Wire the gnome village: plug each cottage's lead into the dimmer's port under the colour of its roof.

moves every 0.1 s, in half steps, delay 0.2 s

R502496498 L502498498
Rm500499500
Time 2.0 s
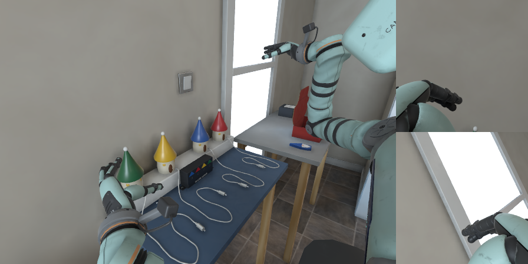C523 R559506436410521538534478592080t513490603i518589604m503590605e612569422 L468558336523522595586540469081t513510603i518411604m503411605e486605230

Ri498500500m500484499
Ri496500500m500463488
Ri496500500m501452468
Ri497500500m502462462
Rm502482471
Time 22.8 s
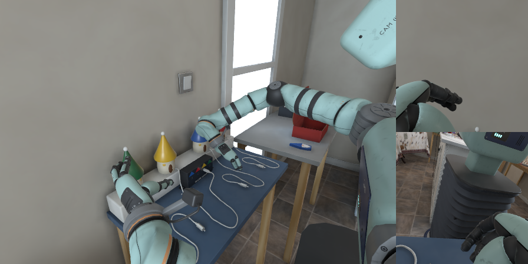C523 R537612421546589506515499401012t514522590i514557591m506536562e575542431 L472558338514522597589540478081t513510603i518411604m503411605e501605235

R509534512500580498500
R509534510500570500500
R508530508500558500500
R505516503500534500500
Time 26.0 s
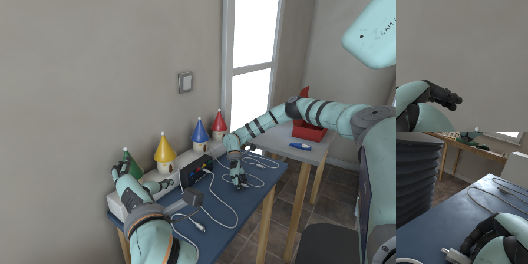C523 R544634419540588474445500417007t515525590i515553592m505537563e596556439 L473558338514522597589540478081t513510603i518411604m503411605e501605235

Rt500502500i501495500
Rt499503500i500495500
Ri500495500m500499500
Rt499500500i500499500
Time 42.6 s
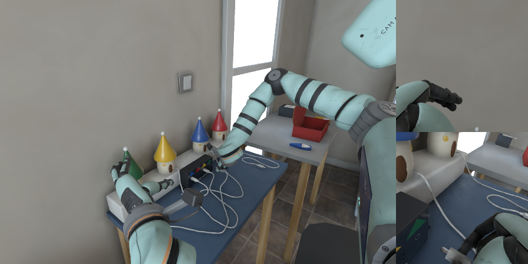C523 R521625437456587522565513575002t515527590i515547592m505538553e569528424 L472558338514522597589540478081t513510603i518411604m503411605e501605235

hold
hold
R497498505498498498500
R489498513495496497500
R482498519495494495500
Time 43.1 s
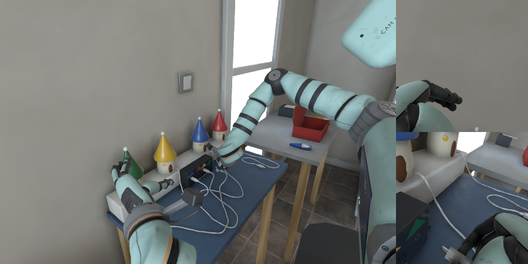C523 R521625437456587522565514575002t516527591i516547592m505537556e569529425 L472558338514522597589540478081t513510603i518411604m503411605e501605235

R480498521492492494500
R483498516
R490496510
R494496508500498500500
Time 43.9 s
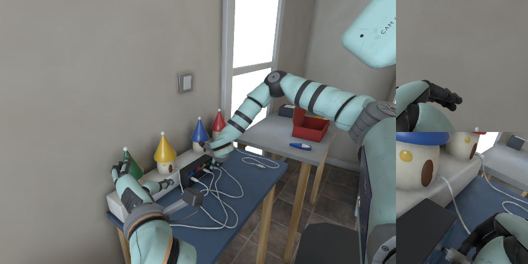C523 R515625443460590515561514578002t515527591i516547592m505537556e569530425 L473558338514522597589540478081t513510603i518411604m503411605e501605235

Rt500504498i501495497m500501499
Rt500505498
Rt501511494i502489493
Rt503519489i504483487
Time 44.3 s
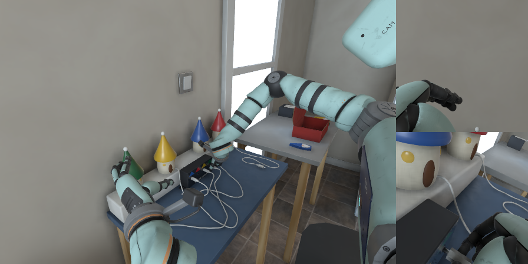C523 R515625443459590515561514578002t515527590i516547592m505537555e568531425 L473558338514522597589540478081t513510603i518411604m503411605e501605235

R498498502t504523485i505479483
R495498503t503522486m500500499
R491496504m500500498
R489496505i505478483
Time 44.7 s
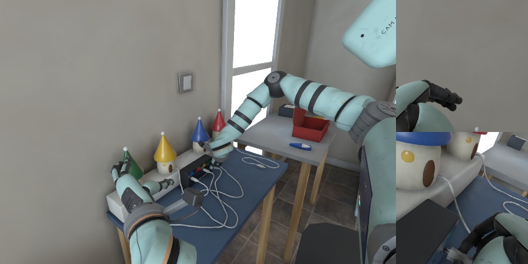C523 R514625443459590515561515578001t514529589i516547591m505538555e568531425 L473558338514522597589540478081t513510603i518411604m503411605e501605235

R489498505
R487498507
R487496507
hold
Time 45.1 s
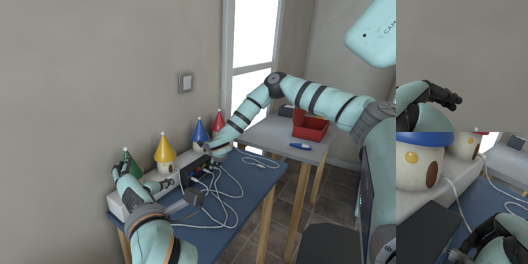C523 R513626444460590515562515577000t513530589i515547592m505538553e568532424 L473558338514522597589540478081t513510603i518411604m503411605e501604235

R498498500
R503496497
R503496497
hold
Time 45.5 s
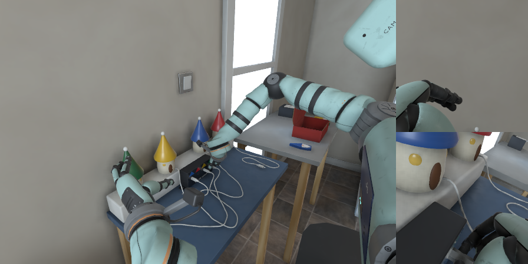C523 R513626444459590515562515577000t514530589i516547592m505538553e568531424 L473558338514522597589540478081t513510603i518411604m503411605e501604235

hold
R503496497t503515492i504484490
R505498497t501504498i501496498
R509498494t500499500i500501500
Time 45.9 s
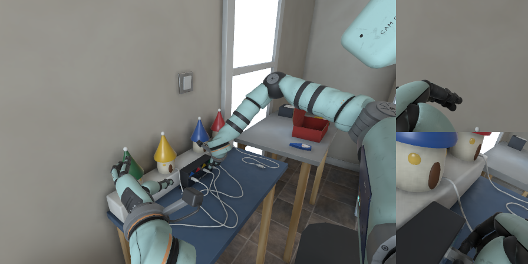C523 R513626444459590515561515578000t514529590i516547592m505538553e568531425 L472558338514522597589540478081t513510603i518411604m503411605e501605235

R512496491t499499500
R516496488t499499499i500501499
R519494485
R521490485
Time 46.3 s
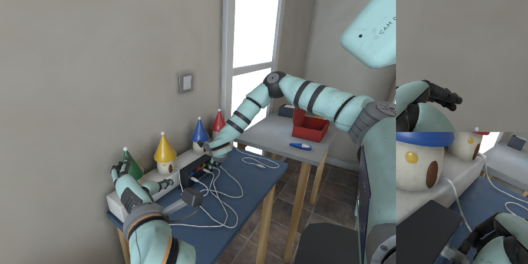C523 R514625443459590515561515578003t515527590i515549592m505538553e569530425 L472558338514522597589540478081t513510603i518411604m503411605e501605235

R519484485
R519478485t500502500i500501500m500499504
R517478486t500502501m500500505
R510484490m500500505
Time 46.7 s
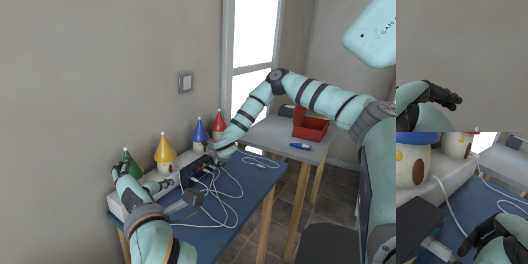C523 R519623440459590515561515578003t515527589i516549591m505538553e571527425 L473558338514522597589540478081t513510603i518411604m503411605e501605235

Rm500500505
Rm500500505
hold
Rm500500502
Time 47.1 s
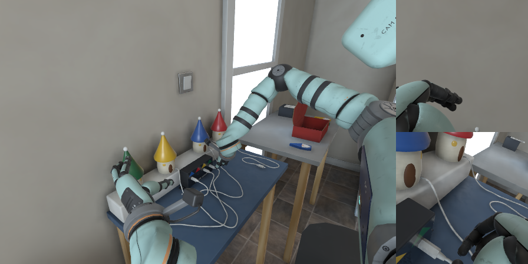C523 R520621438459590515561515578001t515529590i516550591m505537559e572525425 L473558338514522597589540478081t513510603i518411604m503411605e501605235

hold
hold
R502496498
hold
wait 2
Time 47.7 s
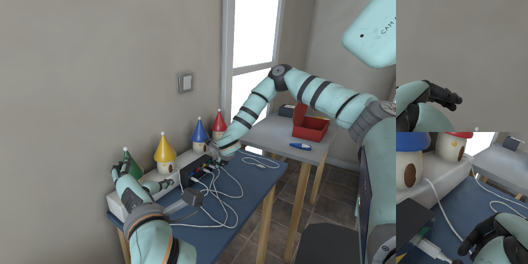C523 R520621438459590515561514578001t515529590i516550591m505537562e572525425 L473558338514522597589540478081t513510603i518411604m503411605e501605235

R515484486502524500500t500494500i499506500
R527472475502548500500t500492501i499508500
R537468473502564498500i499507500
R546470475501574496500t499496500
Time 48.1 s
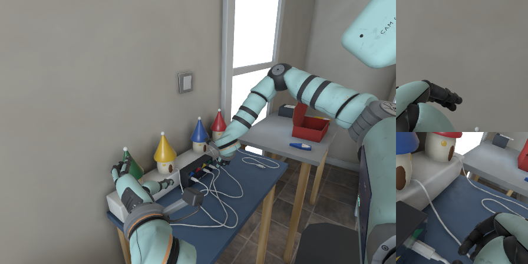C523 R522619436462590521571514569005t515527590i515552591m505537562e571525424 L473558338514522597589540478081t513510603i518411604m503411605e501605235

R556472483503578495500
R565474496503580495500
R569474507501580496500
R571478515501580496500
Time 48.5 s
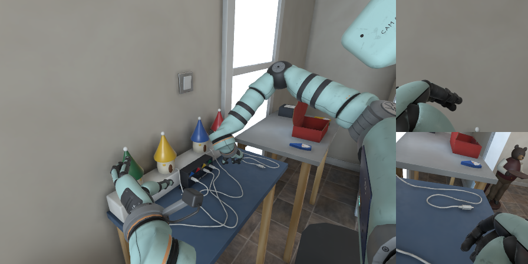C523 R533613433481590539597511522013t514522591i514557591m505537562e570523423 L472558338514522597589540478081t513510603i518411604m503411605e501605235

R566482520501580494500
R559486526501582494500
R546492531501580496500
R534498533499580496500
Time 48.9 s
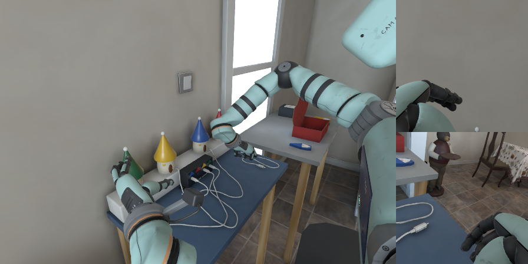C523 R550608437513590542589508455013t514521590i514557591m505537562e579524429 L473558338514522597589540478081t513510603i518411604m503411605e501604235

R528502535497580497500
R527506537497578497500
R527510537497578497500
R528516535498578498500
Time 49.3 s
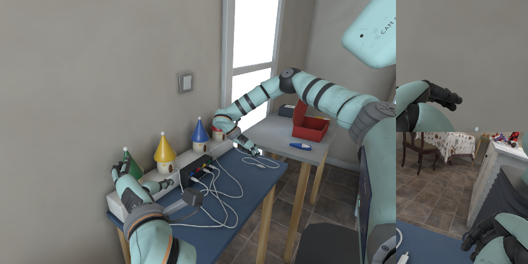C523 R557609445538589524546505412013t514521590i514557591m505537562e585531434 L472558338514522597589540478081t513510603i518411604m503411605e501604235

R528520535498578498500
R526524535496576499500
R524528535496574499500
R524530532498572498500
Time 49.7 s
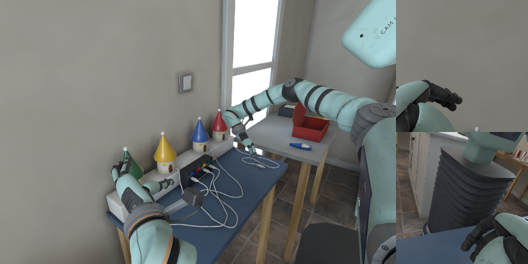C523 R563614452546589495487501401013t514521590i514557591m505537562e593541438 L473558338514522597589540478081t513510603i518411604m503411605e501604235

R521530528498564498500
R517528523498554498500
R511516512500532500500
hold
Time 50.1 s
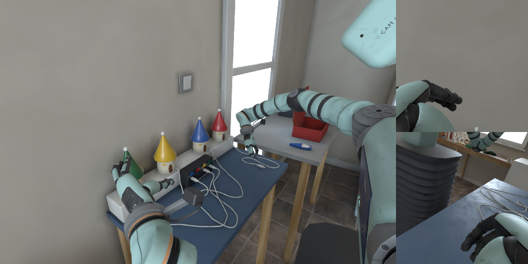C523 R567621458539587471441500419013t514521590i514557591m505537562e599551440 L473558338514522596589540478081t513510603i518411604m503411605e501604235

hold
R499496496
R501500496
R508516490
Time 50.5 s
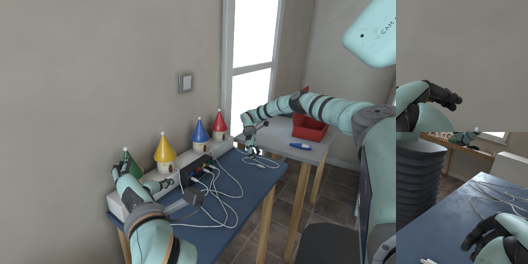C523 R567622459538588470438500422013t514521590i514557591m505537562e601551440 L473558338514522597589540478081t513510603i518411604m503411605e501604235

R515532484
R518538481
R518536481e504510499
R513528483
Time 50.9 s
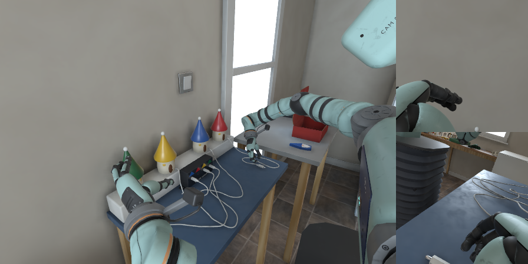C523 R570629456538588470438500421013t514521590i514557591m505537562e602553440 L473558338514522597589540478081t513510603i518411604m503411605e501605235

R509520488
R506510492502500500500
hold
hold
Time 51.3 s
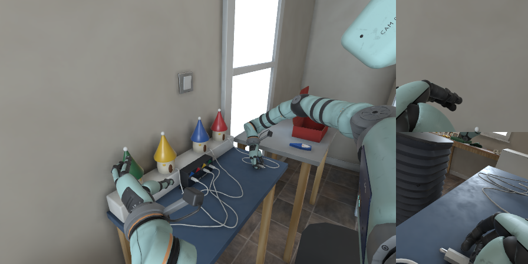C523 R572634454538588470438500421013t514521590i514557591m505537562e603555440 L473558338514522597589540478081t513510603i518411604m503411605e501605235

hold
Rt501505500i500495500
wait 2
Ri501495500
hold
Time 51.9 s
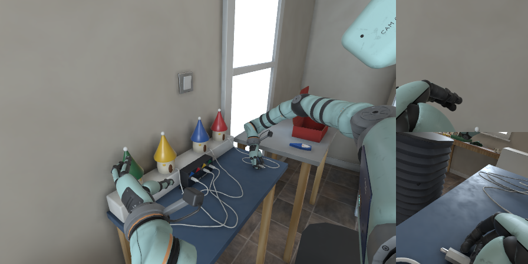C523 R572634454538588471438501421008t515524590i515553591m505537562e603554440 L473558338514522597589540478081t513510603i518411604m503411605e501605235

Rt500502500i501495500
Rt499502500i500495500
Rt499503500
Rt500499500i500499500
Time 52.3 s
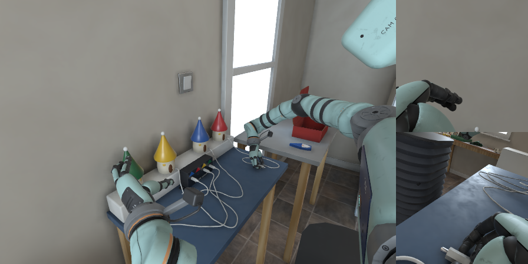C523 R572634454538588471438501421004t515526590i516549591m506537562e603554440 L473558338514522597589540478081t513510603i518411604m503411605e501605235

Rt500503499i501497499m500500499
Rt500505498i501494497m500500497
R502498498t500507497
R502490498500496500500i501494497m500500497
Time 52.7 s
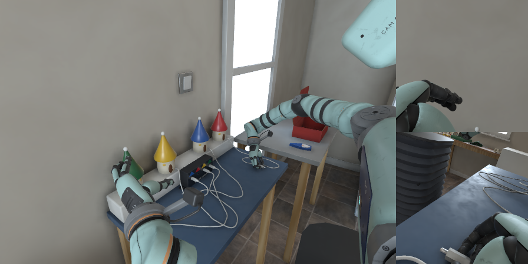C523 R572634454538588471438501421003t515527590i516547592m506537561e603554440 L473558338514522597589540478081t513510603i518411604m503411605e501605235

R502478498500490500500i501494497m500500497
R499466494500476500500t501504499i501496498
R495458489502456500500t500502499i500497499m500500497
R487452478502440500500t501503499
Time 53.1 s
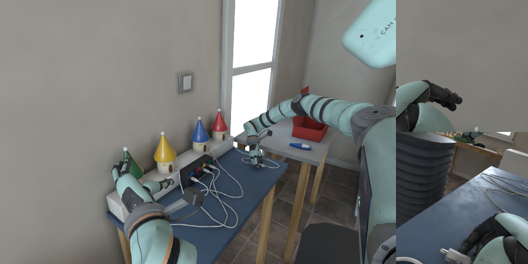C523 R572631454540588473443501418001t515528590i516546591m506537558e602552440 L473558339514522597589540478081t513510603i518411604m503411605e501605235

R474450465502426500500t501504498i501496498m500500498
R464450451502416500500t500505498i501495497m500501498
R455450438502414500500t500506498
R450454431502416500500i501494497m500501498
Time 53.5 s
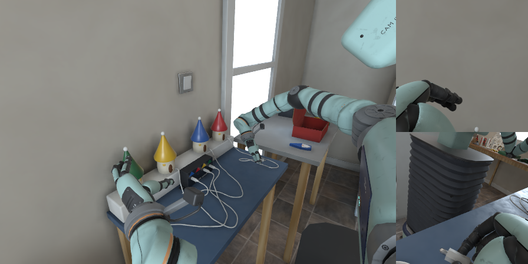C523 R568622449547588497489502401002t515527590i516547592m506537555e594542438 L473558339514522597589540478081t513510603i518411604m503411605e501605235

R447460428502416500500t501506498
R447468428502414500500
R450478431502414500500e424460456
R447490436502416500500e423472452
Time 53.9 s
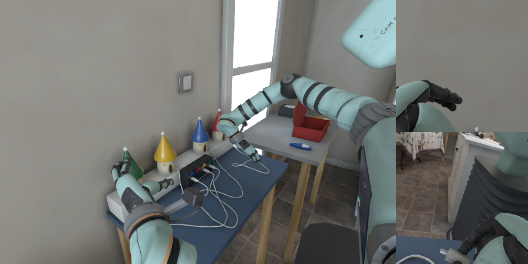C523 R556613436538588528552504415002t514527590i516546592m506538553e581531432 L473558338514522597589540478081t513510603i518411604m503411605e501605235

R438502442500418502500e423486448
R425514449500418502500e419498441
R412522456500416502500
R406526466498416502500
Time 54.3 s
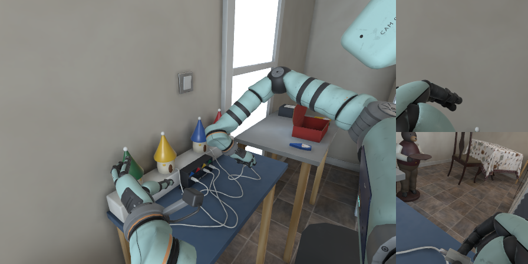C523 R542612423513588546593505464002t515527590i516546592m506538553e564527420 L472558338514522597589540478081t513510603i518411604m503411605e501604235

R405530479499416504500
R415530495499416504500
R433526511499418504500
R450522524499426504500
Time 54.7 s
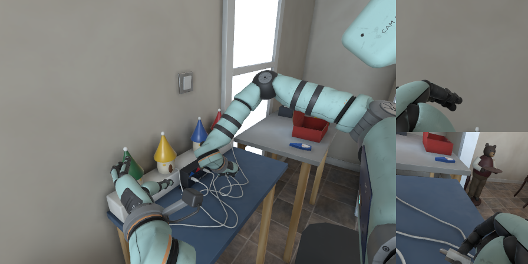C523 R520619416482588544596506528002t515527590i516546592m506538553e552530408 L472558338514522597589540478081t513510603i518411604m503411605e501604235

R464518531499434504500
R480510527499454504500
R493502514499480504500
Ri501495497
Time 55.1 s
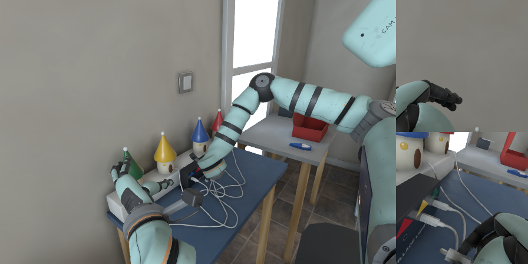C523 R508624420461588528568507573002t515527590i516546592m506538553e553529410 L472558338514522597589540478081t513510603i518411604m503411605e501604235

Rt500503499i500497498
Rm500499501
Rm500499502
hold
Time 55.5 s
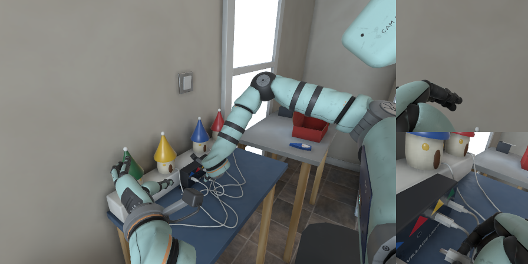C523 R508625421459588525564508576002t515527590i516546592m506538553e553529410 L472558338514522597589540478081t513510603i518411604m503411605e501604235

R503498503m500500502
hold
hold
hold
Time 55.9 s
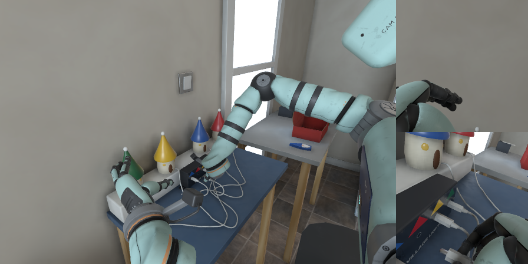C523 R508625422459587525564508576002t514527590i515547592m506537555e554530410 L472558338514522597589540478081t513510603i518411604m503411605e501604235

R496498509500502498500
R489498517497504497500
R484500520497506497500
R484500522497508497500
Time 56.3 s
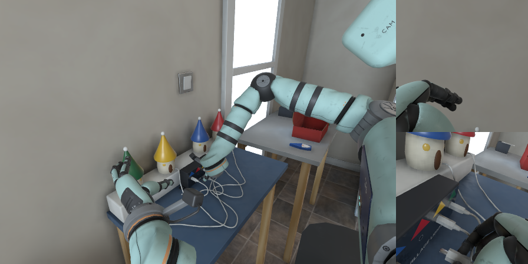C523 R506625423460588525566508575002t514527590i515547592m506537555e553530410 L472558338514522597589540478081t513510603i518411604m503411605e501604235

R487498517
R490496510i501497499
R492496508
R495498507
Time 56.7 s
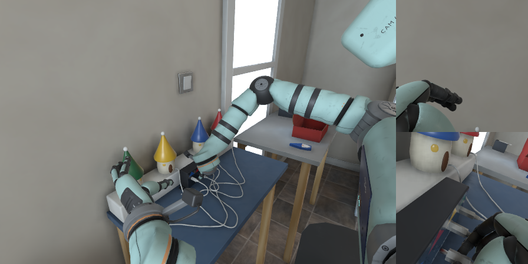C523 R503625427463589525569508572002t514527590i515547592m506537555e553533410 L472558338514522597589540478081t513510603i518411604m503411605e501604235

R499498504
Rt501503499i500496498
Rt501504499
Rt502504498i501495497m500500499
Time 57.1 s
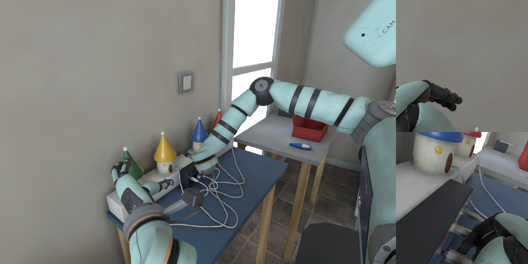C523 R502625428463589525568508572002t514527590i516547592m506537556e553533410 L473558338514522597589540478081t513510603i518411604m503411605e501604235

Rt502505498m500500498
Rt502508497i502492496m500500499
Rt503515493i503486491
Rt504522486i504480484
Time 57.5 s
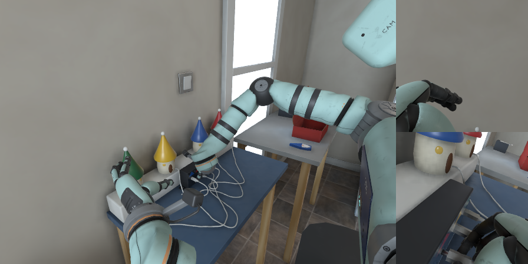C523 R502625428463589525568508573002t514528590i516547592m506537554e552533410 L472558338514522597589540478081t513510603i518411604m503411605e501604235

R496498501t504523485i504479482m500500499
R492498502i505478483
R491496504t504523485
R487496507
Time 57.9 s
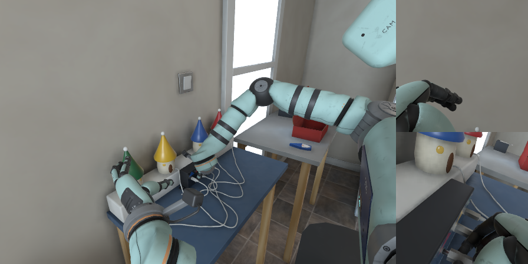C523 R501625428463589525569508572000t514529590i516546591m506537554e552534410 L473558338514522597589540478081t513510603i518411604m503411605e501604235

R487496507
R487496507
R487498507
R493498504
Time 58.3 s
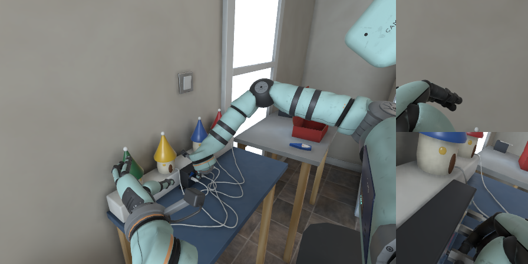C523 R500625429463589526569508572000t513530590i515547592m506537553e552535409 L473558338514522597589540478081t513510603i518411604m503411605e501604235

R500496500
R504496499
R504496499
hold
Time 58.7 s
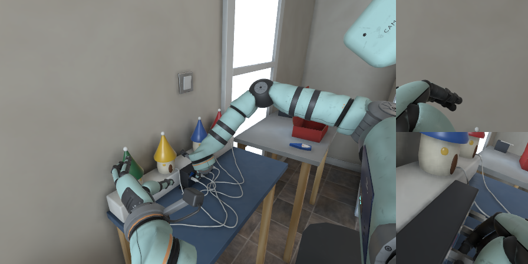C523 R500625429463589526569508572000t514530590i516547592m506537553e552535410 L473558338514522597589540478081t513510603i518411604m503411605e501604235

hold
R503496497t503518489i504482487
R507496496t501506497i501493497
R509496496t500499500i500500501
R512498491t500499500i500501500
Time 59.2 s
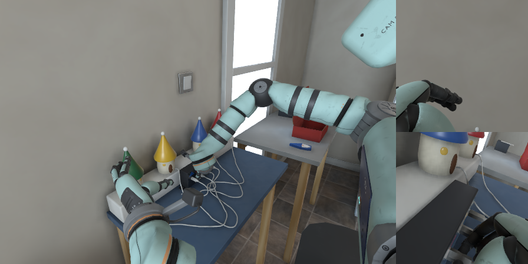C523 R500625429463589526568508572000t514529590i516546592m506537553e552534410 L472558338514522597589540478081t513510603i518411604m503411605e501604235

R516496488t499499499i500502499
R519494485i500501499
R521490485
R521484485i500501500
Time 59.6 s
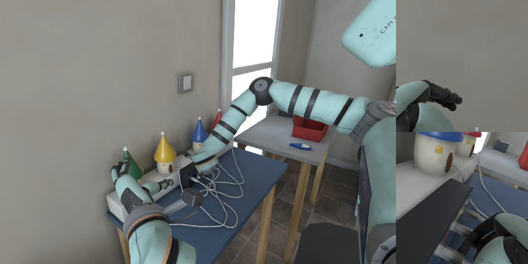C523 R503625427463589526568508573004t514527590i515549592m506537553e553532410 L472558338514522597589540478081t513510603i518411604m503411605e501604235

R519478485t501502500m500499504
R517478486m500500505
R512486491m500500506
Rm500500505
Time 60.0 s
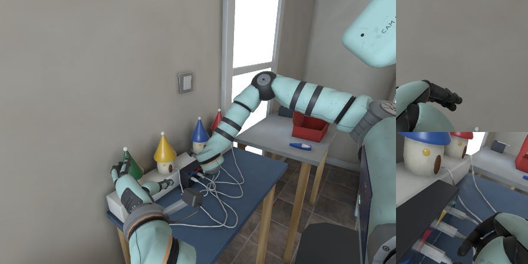C523 R507621423462589526568508573002t514528590i515550592m506537556e554528410 L472558338514522597589540478081t513510603i518411604m503411605e501604235

Rm499500504
hold
hold
Rm500500501
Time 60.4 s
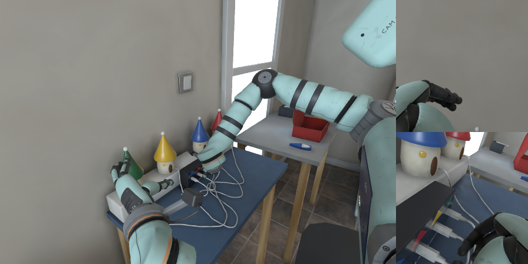C523 R507621423463589525568508572002t515529590i515550592m505537562e554527410 L472558338514522597589540478081t513510603i518411604m503411605e501604235

R502496498
hold
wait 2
R516476488t500495500i499506499
R530454477t499489501i498511499
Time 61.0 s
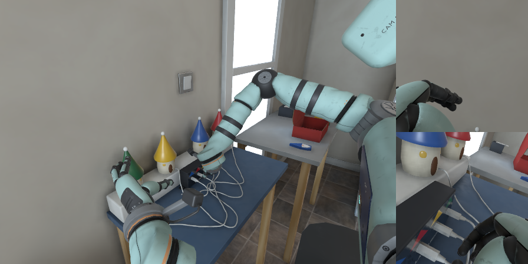C523 R507621423463589526568508572002t515529590i515550592m505537562e554527410 L472558338514522597589540478081t513510603i518411604m503411605e501604235

R537438471504498499500t499485501i498516500
R540432466507496496500t498482503i498518503
R536436469509496496500t499483508i499518509
R529446475511496495500t499484512i499518513
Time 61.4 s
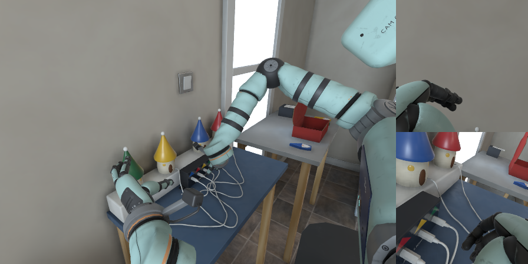C523 R514609417463589527567505574023t514515592i513565592m505537562e558516409 L473558338514522597589540478081t513510603i518411604m503411605e501604235

R517468486t500481510i500517509
R507488496502500500500t501485505i501511503
Rt500491501
Rt499496499
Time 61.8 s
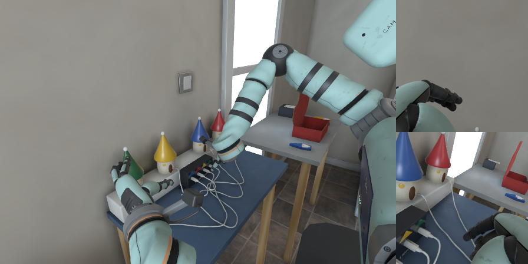C523 R518602413464588531565500576056t513493604i512588604m505537562e560510406 L472558338514522597589540478081t513510603i518411604m503411605e501604235

Ri500502499
Rt500499500
hold
hold
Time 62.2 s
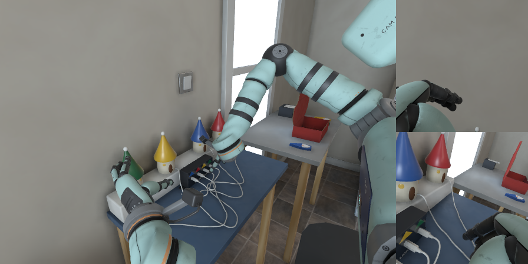C523 R518602413464588531566500576059t513490603i513585605m505537562e560510406 L472558338514522597589540478081t513510603i518411604m503411605e501604235

hold
hold
hold
hold
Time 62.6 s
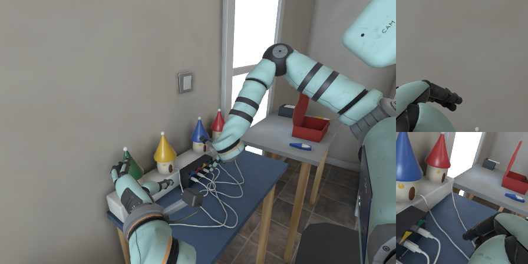C523 R518602413464588531566500576059t513489603i513585605m505537562e560510406 L472558338514522597589540478081t513510603i518411604m503411605e501604235

hold
